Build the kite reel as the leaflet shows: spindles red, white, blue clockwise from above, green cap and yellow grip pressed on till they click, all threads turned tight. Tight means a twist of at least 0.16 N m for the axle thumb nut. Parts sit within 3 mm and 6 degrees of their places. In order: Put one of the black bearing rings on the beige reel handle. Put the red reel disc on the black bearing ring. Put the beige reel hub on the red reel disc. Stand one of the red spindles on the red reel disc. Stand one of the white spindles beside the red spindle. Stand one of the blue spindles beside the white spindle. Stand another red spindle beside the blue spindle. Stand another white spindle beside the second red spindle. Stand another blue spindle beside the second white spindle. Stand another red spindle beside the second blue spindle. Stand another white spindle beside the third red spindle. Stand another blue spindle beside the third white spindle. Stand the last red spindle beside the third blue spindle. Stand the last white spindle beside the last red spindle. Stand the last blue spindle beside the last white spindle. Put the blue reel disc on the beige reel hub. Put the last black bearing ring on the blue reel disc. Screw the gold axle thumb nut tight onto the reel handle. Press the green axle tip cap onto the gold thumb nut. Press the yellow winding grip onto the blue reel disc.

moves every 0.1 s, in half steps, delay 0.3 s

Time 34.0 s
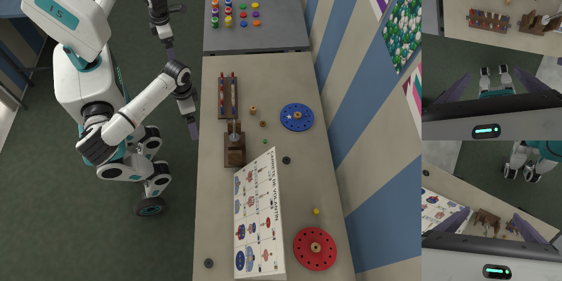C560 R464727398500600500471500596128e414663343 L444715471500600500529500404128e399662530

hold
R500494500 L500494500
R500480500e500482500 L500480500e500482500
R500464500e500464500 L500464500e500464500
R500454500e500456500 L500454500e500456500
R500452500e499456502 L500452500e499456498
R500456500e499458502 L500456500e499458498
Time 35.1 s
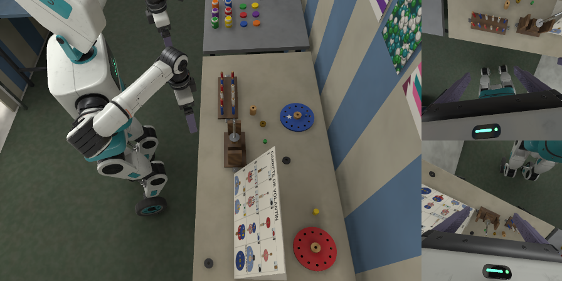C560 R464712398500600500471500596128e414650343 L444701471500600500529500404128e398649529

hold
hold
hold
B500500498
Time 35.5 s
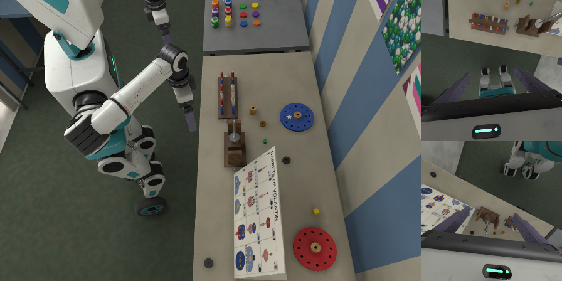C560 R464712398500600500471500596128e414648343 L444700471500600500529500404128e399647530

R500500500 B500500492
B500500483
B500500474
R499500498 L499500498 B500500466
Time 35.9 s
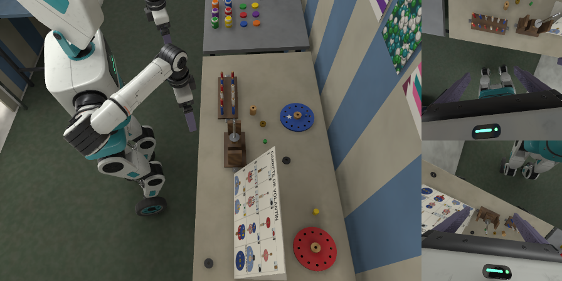C560 R464712397500600500472500596128e413648342 L444700471500600500528500404128e399647530

B500500458
R499500498 B500500450
L501500497 B500500443
B500500437
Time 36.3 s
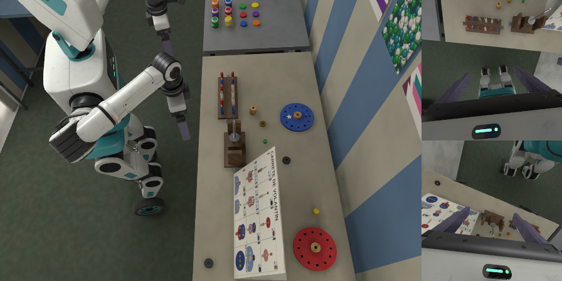C560 R458712387500600500481500598128e402648337 L446700461500600500519500402128e408647525

B500500432
B500500428
R499500498 B500500424
B500500421
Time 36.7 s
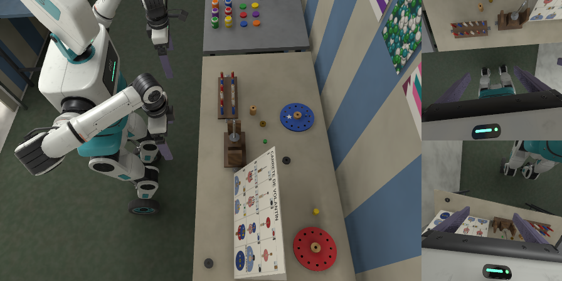C560 R445712368500600500500500600128e381649329 L447700443500600500500500400128e422647513

B500500419
B500500419
B500500420
B500500421
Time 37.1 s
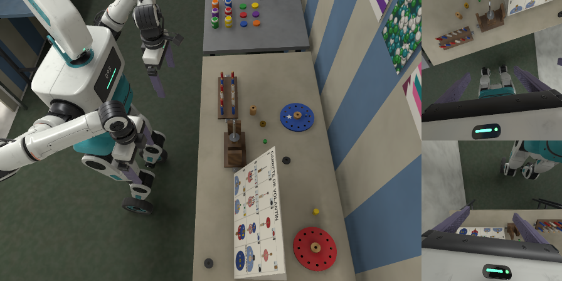C560 R424712348500600500524500597128e352649326 L444700421500600500476500403128e436647495

B500500423
B500500426
B500500431
B500500436
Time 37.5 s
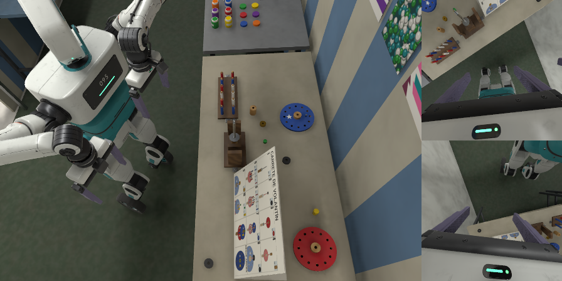C560 R399712334500600500547500588128e324649330 L436700400500600500453500412128e445647474

B500500442
B500500448
R502500501 B500500455
B500500463
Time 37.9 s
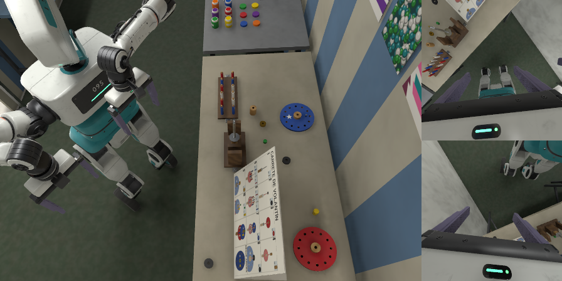C560 R376712328500600500563500577128e302649338 L425700385500600500437500423128e449647455

B500500472
L502500502 B500500481
B500500489
R502500500 B502500496
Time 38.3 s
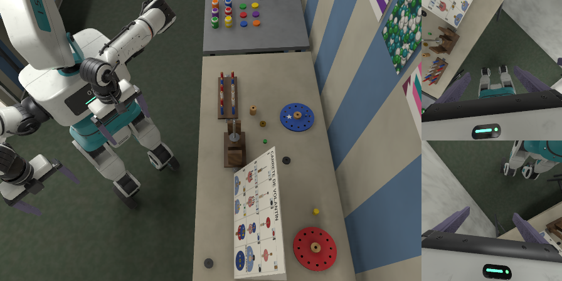C560 R362712326500600500572500570128e290649345 L418700377500600500428500430128e450647444

B510500500
R502500500 B522500501
B534500500
B545500500
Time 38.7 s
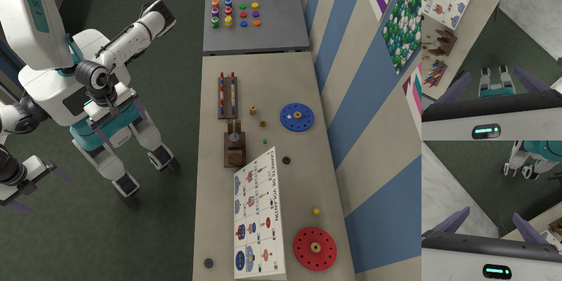C560 R361712325500600500573500568128e289648345 L417700375500600500427500432128e451647441

B553500500
R502500498 B559500500
B563500500
B564500500
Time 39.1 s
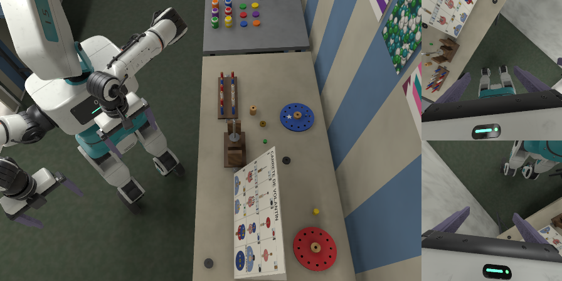C560 R374712311500600500573500568128e302648332 L430700362500600500427500432128e464647428

B563500500
B559500500
B553500500
B545500500
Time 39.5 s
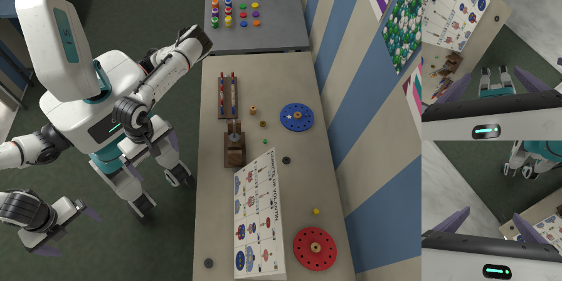C560 R393712291500600500573500568128e321648312 L450700341500600500427500432128e483647407

B535500499
B524500499
B512500500
B503500503
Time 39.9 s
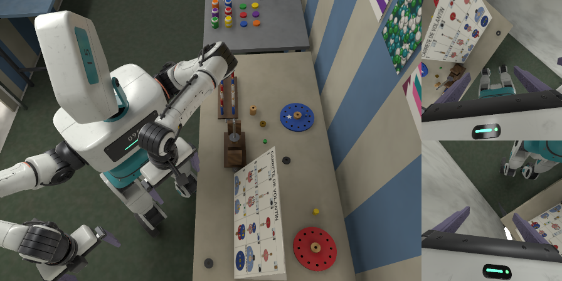C560 R407712276500600500573500568128e335648297 L464700326500600500427500432128e497647392

B499500508
B499500515
B500500523
B501500530
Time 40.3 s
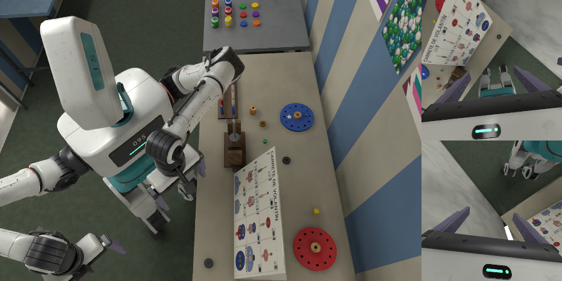C560 R410712274500600500573500569128e338648294 L466700325500600500427500431128e499647391

R502500500 L502500500 B501500537
L501500502 B501500544
R502500501 B500500551
B500500557
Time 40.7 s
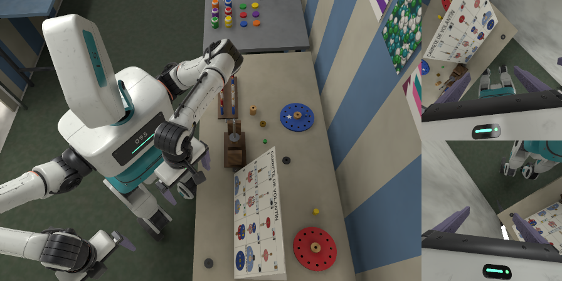C560 R421712275500600500566500575128e347648289 L472700330500600500434500425128e498647400

B500500562
B500500567
R502500501 B500500571
B500500574
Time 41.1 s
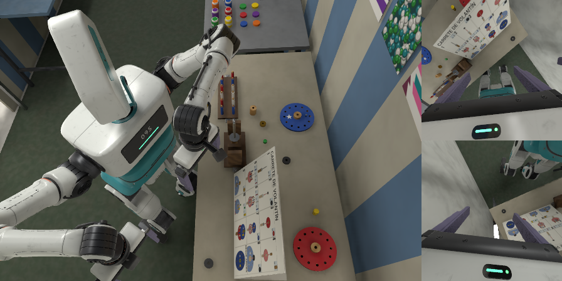C560 R441712280500600500552500585128e366648281 L482700343500600500448500415128e496647416

B500500577
B500500580
B500500582
L502500501 B500500583
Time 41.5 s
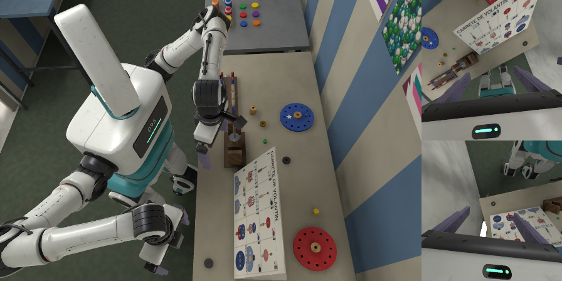C560 R465712291500600500532500595128e392648275 L491700362500600500468500405128e489647436

B500500583
B500500582
B500500581
B500500579
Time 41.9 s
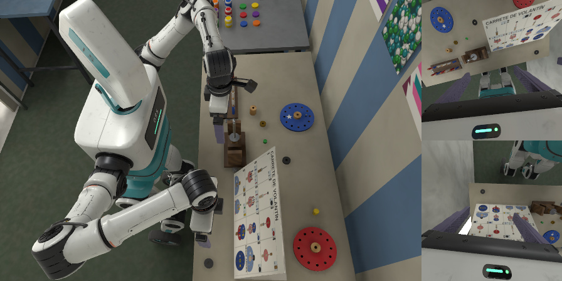C560 R489712310500600500507500600128e422648276 L496700386500600500493500400128e475647456

B500500577
B500500573
B500500569
B500500565
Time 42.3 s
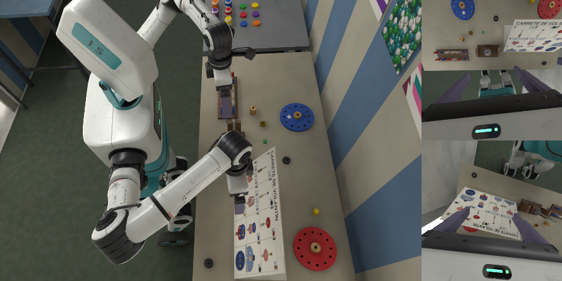C560 R506712333500600500483500599128e450648284 L495700408500600500517500401128e458647472

B500500560
B500500554
R500500498 L500500498 B500500548
B500500541
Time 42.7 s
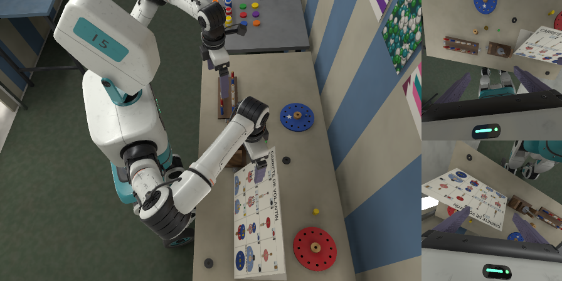C560 R516712355500600500464500593128e471648296 L490700426500600500536500407128e441647481

B500500534
B500500527
B500500520
R500500498 B500500513
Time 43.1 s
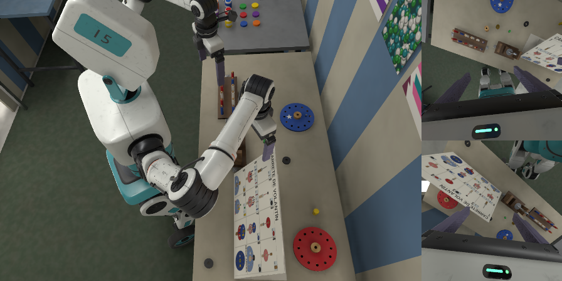C560 R520712370500600500452500588128e482648305 L485700437500600500548500412128e429647485

L500500498
hold
hold
hold
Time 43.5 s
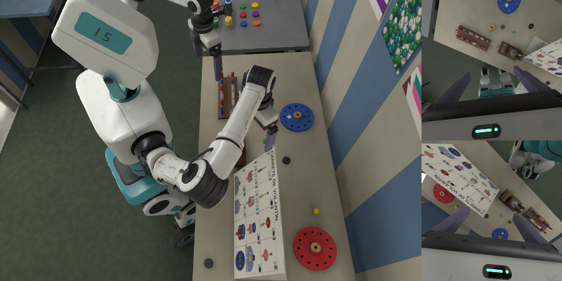C560 R521712375500600500448500585128e486648309 L483700441500600500552500415128e425647486

R500500500
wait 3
R500500498500502500500
R502498492502506500500
R503496486502510500500
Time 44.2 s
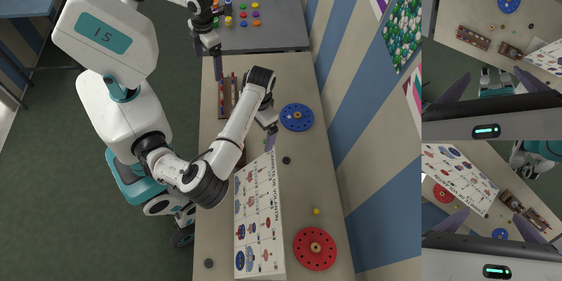C560 R521712375500600500448500586128e486648308 L483700440500600500552500414128e425647486

R503496482504514500500
R503496478504518500500
R503496474506520500500e483508475
R505496470506522502500e479510471
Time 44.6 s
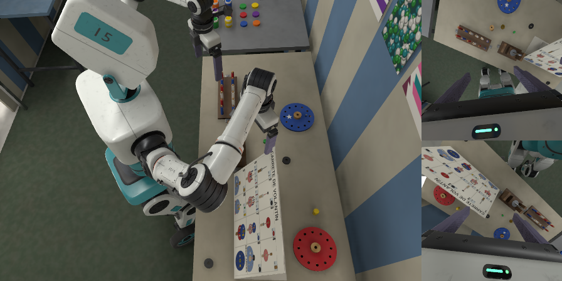C560 R521711372500600502455498589128e485650305 L483700440500600500552500414128e425647486

R503496468508526502500e480518467
R500498466510530504500e480526463
R498502466510532504500e480530461
R496504466510532506500e482534461
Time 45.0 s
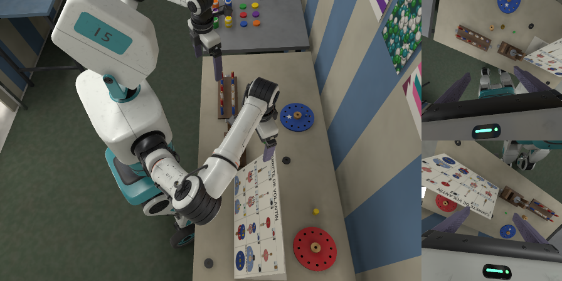C560 R522710366500600507471493595128e481653299 L483700440500600500552500414128e425647486

R495506468512532507500e484538461
R493510474514534509500
R491514478515534511500
R489518484515532513500
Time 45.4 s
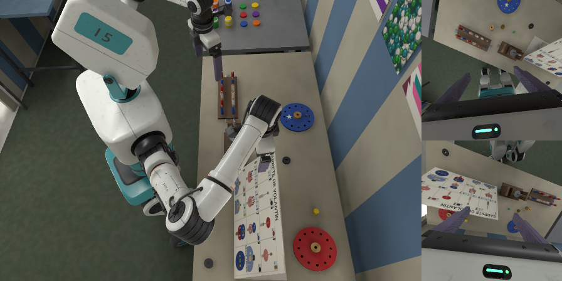C560 R521711358499599517495483598128e477661289 L483700440500600500552500414128e425647486

R488520493515530515500e499554474
R486520501513528517500e505558478
R484522509513524519500e511560483
R483522517513522521500e518562489
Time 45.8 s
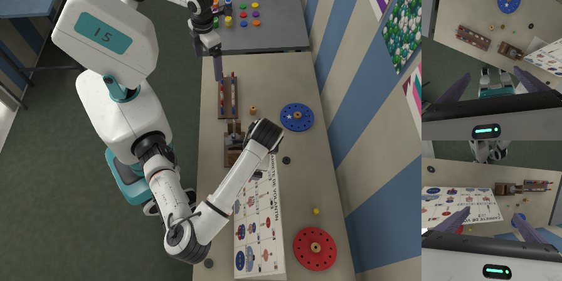C560 R519715355496595530522472593128e475673282 L483700440500600500552500414128e425647486

R481520525511520522500e524564495
R477518531509516520500e528558503
R476516537505512520500e534554508
R476512543503510518500e545546518
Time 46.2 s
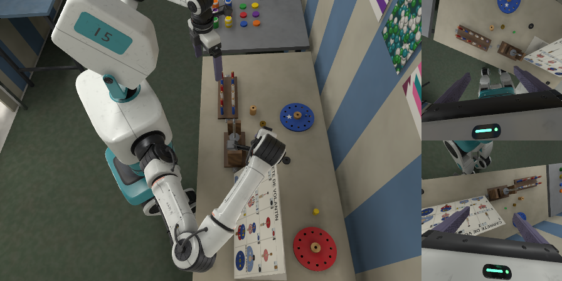C560 R515719359488591541542468585128e478687279 L483700440500600500552500414128e425647486

R474508545501508518500e545540524
R472504545497506516500e545534528
R472504545495506512500e548524534 Le500500502
R472502545492504510500e546510536 Le498502502
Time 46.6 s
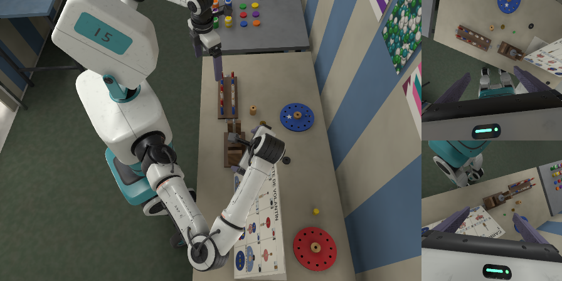C560 R510722368479587544553472580128e487697283 L483700440500600500552500414128e425647486

R472498541488502507500e546502540
R474496537486504505500e544492540 Le500498500
R473498533484504503500e536484538
R475496527484504499500e534476541
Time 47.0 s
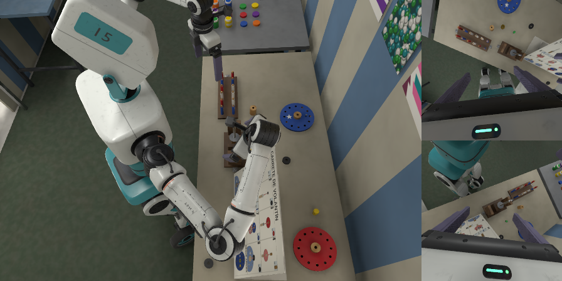C560 R504722377473588539558482580128e497700291 L483700440500600500552500414128e425646486

R479496523482506495500e530472537
R481496517482506493500e526468537
R485496513482506493500e519462531
R488498511482508491500e515458531
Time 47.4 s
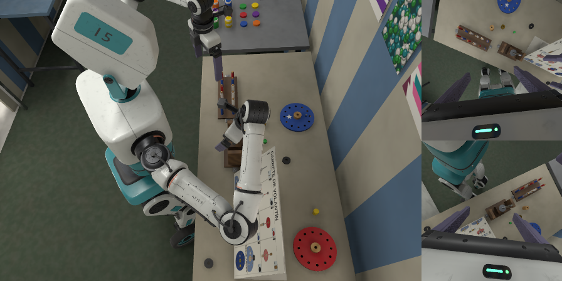C560 R499722384475593528561493579128e505695300 L483700440500600500552500415128e425647486

R490498506483510489500e511460532
R492498502483510489500e507462526
R496496500485510487500e503460522
R498496498487510487500
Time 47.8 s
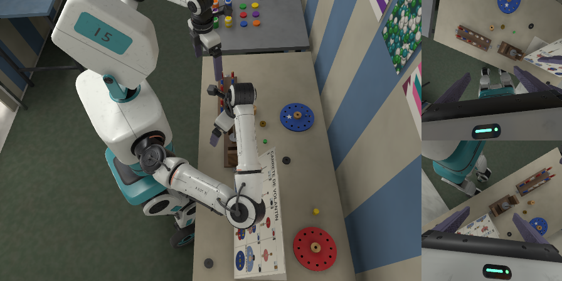C560 R496721386483597516566499575128e509686307 L483700440500600500552500414128e425647486

R500496498489510488500e499468518
R502498498490508490500
R502498496492506492500e495472512
R500498496494506492500
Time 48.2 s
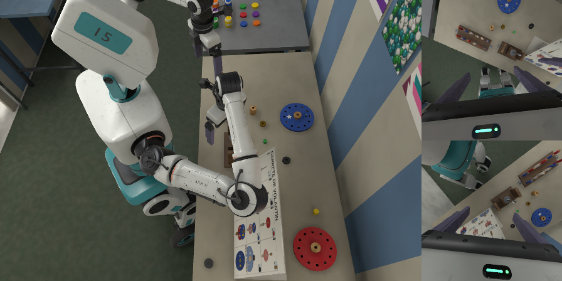C560 R495720386493600506571500570128e510679311 L483700440500600500552500414128e425647486

R500496496496506494500
R502498498496504496500
hold
hold
